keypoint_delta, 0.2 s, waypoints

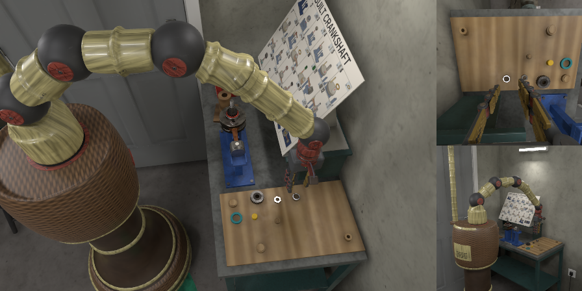R 194 970 512, -2 100 0, -99 -2 -11, 45. Base. Camera 1096, -6 82 57, 100 7 0

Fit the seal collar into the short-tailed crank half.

R508541500503500499503502499 B500500500
